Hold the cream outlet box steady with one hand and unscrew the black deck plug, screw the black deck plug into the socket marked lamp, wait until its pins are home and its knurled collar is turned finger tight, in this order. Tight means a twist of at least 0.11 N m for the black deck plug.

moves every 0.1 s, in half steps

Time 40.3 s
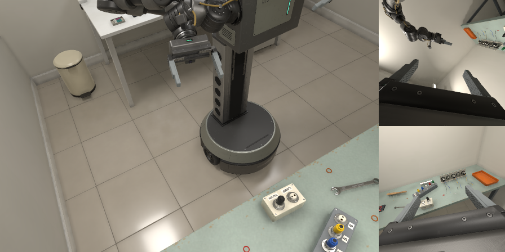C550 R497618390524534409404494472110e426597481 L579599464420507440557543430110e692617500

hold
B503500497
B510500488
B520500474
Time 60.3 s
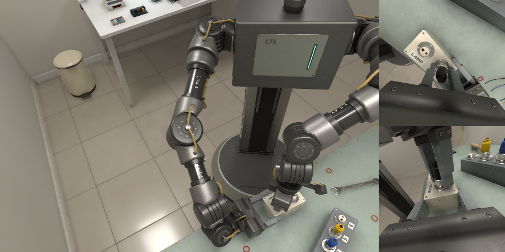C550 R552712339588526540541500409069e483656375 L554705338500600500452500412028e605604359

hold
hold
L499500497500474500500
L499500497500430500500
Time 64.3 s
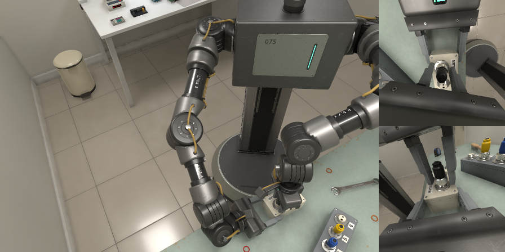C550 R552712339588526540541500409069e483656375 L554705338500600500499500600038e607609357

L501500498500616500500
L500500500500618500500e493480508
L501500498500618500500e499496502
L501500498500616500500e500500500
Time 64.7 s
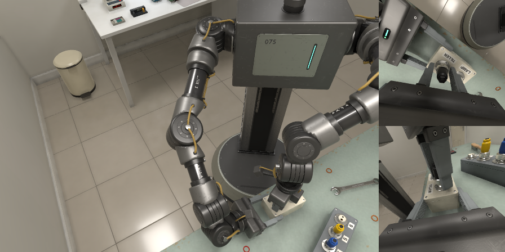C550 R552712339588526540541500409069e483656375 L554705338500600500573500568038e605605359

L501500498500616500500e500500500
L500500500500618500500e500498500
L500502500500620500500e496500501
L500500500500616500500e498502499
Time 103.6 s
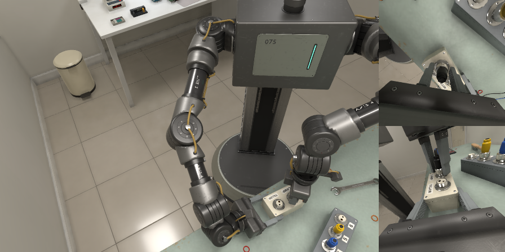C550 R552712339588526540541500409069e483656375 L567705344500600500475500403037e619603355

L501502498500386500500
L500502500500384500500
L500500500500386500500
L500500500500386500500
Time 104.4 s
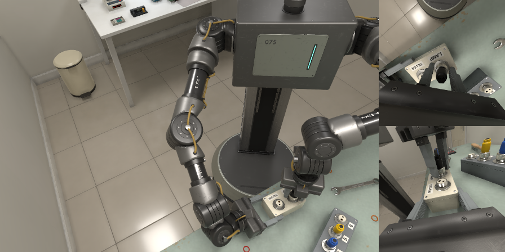C550 R552712339588526540541500409069e483656375 L567705343500600500598500481037e623613352

L500500500500386500500e496500501
L503502499500386500500e497496501
L500500500500386500500e497494501
L500500500500386500500e496500501
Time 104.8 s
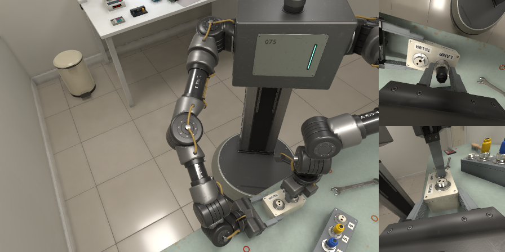C550 R552712339588526540541500409069e483656375 L567705344500600500582500558037e623612352

L500500500500384500500
L501500498500386500500e497496501
L501500498502388501500
L498500499502386501500e497496501
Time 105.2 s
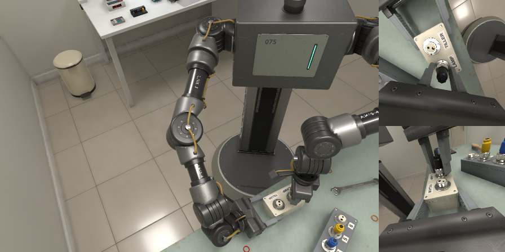C550 R552712339588526540541500409069e483656375 L567705343500600500514500599037e622612352

L500502500500384500500e500500500
L500500500500388500500e496500501
L500500500500386500500e500500500
L501500498500410500500
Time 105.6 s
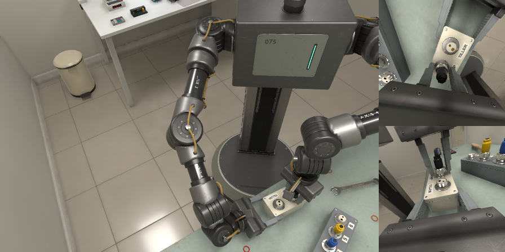C550 R552712339588526540541500409069e483656375 L567705344500600500437500578037e622613352

L501500498500452500500
hold
hold
hold
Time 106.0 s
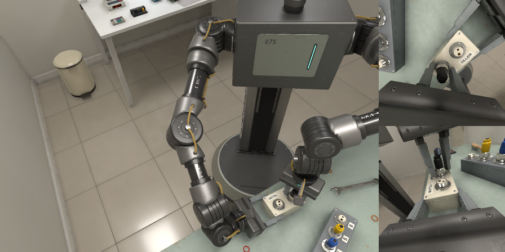C550 R552712339588526540541500409069e483656375 L567705343500600500422500563037e623613352

L500502500500500500482
hold
hold
hold
hold
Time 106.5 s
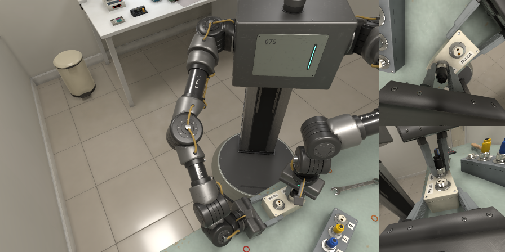C550 R552712339588526540541500409069e483656375 L567705344500600500422500563027e623613352

hold
L500500500500526500500
L500500500500568500500
L500500500500600500500e489474507
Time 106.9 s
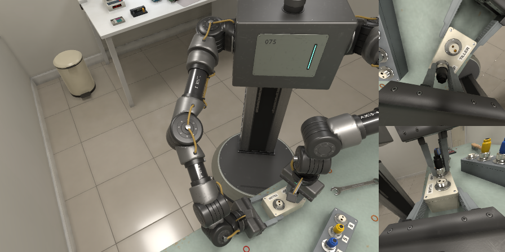C550 R552712339588526540541500409069e483656375 L567705344500600500445500584027e623612352

L500500500500612500500
L500500500500614500500
L501500498501614498500
L501500498501616498500e484472510
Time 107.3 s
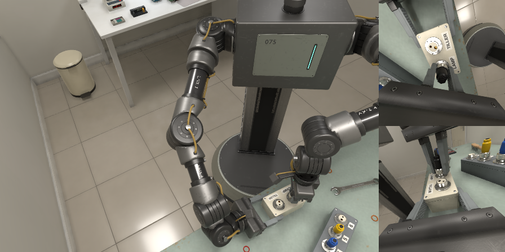C550 R552712339588526540541500409069e483656375 L567705344500600500523500597027e621607354

L501500498500614500500
L500500500500614500500
L500500500500614500500e484472512
L500500500500616500500
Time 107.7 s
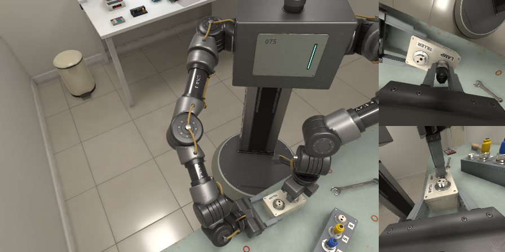C550 R552712339588526540541500409069e483656375 L567706344500600500586500551027e618602356

L500500500500614500500
L501500498500614500500e494492505
L501500498500614500500e500502500
L499500497500614500500
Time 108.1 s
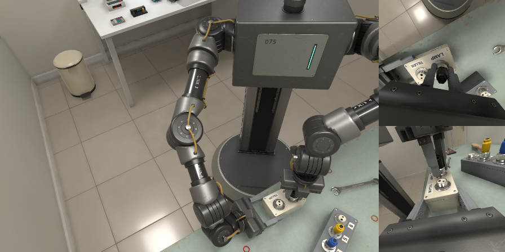C550 R552712339588526540541500409069e483656375 L567706344500600500596500472027e616599357

L499500497500614500500e500502500
L498500499500614500500
L500500500500616500500e503502499
L500500500500614500500
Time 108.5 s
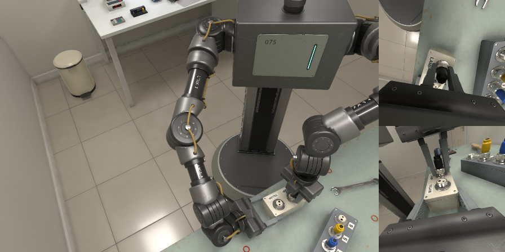C550 R552712339588526540542500409069e483656375 L567706344500600500545500411027e616599357

L501500498500614500500e503506497
L499500497500614500500
L499500497500614500500e501504498
L498500499500616500500e503502499
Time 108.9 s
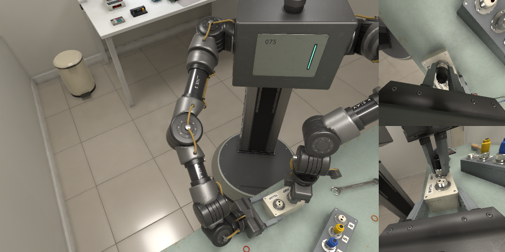C550 R552712339588526540541500409069e483656375 L567706343500600500467500406027e616599357

L500500500500616500500e503502499
L500500500500616500500e500498500
L500502500500616500500e500498500
L500502500502590501500
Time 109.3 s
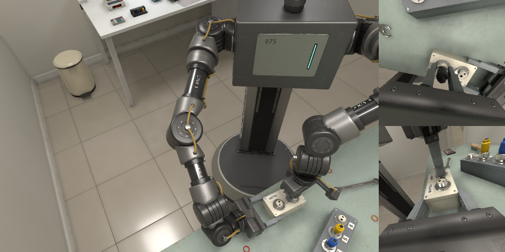C550 R552712339588526539541500409069e483656375 L567706344500600500409500458028e616599357

L500502500500548500500
hold
hold
hold
R499506502500498500525 L501500498500502500522
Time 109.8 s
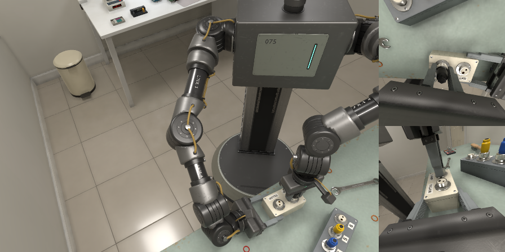C550 R552712339588526540541500409069e483656375 L567706344500600500405500469027e616599357

hold
hold
hold
hold
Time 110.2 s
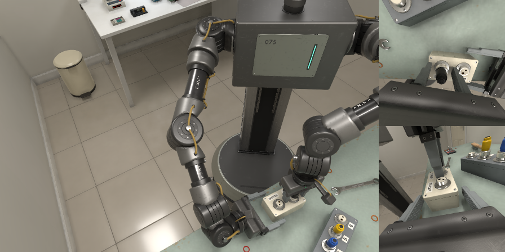C550 R552713339588526540541500409094e483656375 L567706343500600500405500470049e616599357

L499500502
R496496499 L499494502
R487492494 L500484500
R474490488 L500468500
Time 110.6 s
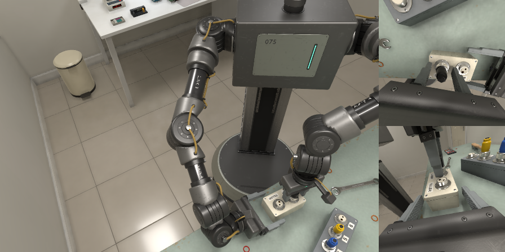C550 R551712338588526540542500409094e483656375 L567704343500600500405500470049e616597358

R465488485 L500452500
R457482482 L500438500
R454476479 L500430500
R456472480 L499428502
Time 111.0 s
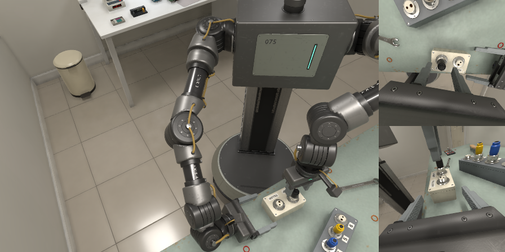C550 R543709334588526540541500409094e482653375 L567693343500600500405500470049e618589361

R463468484 L500430500
R474474488 L500448500
R489486495 L500474500
hold
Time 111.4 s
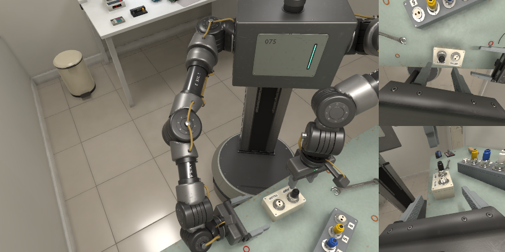C550 R537704332588526540542500409094e481650374 L567682344500600500405500470049e620583364

hold
R500500500
hold
hold
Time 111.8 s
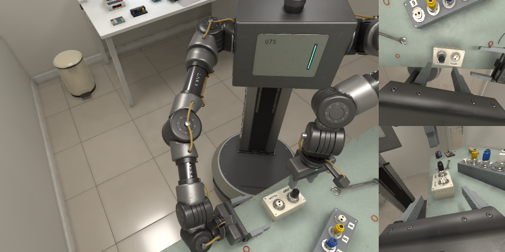C550 R537704332588526540542500409094e481650374 L567682343500600500405500470049e620583364

hold
hold
hold
hold
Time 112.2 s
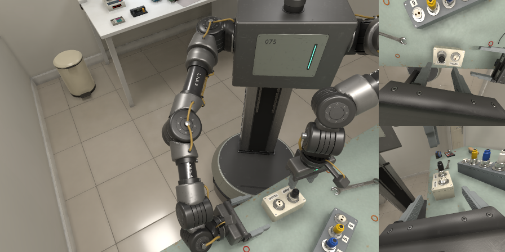C550 R537704332588526540542500409094e481650374 L567682343500600500405500470049e620583364

hold
hold
hold
hold
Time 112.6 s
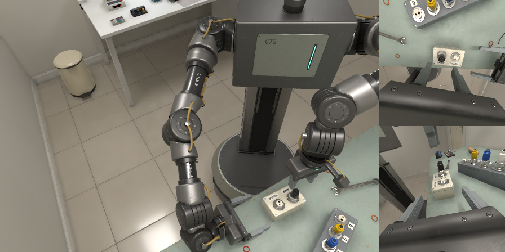C550 R537704332588526540542500409094e481650374 L567682343500600500405500470049e620583364

done
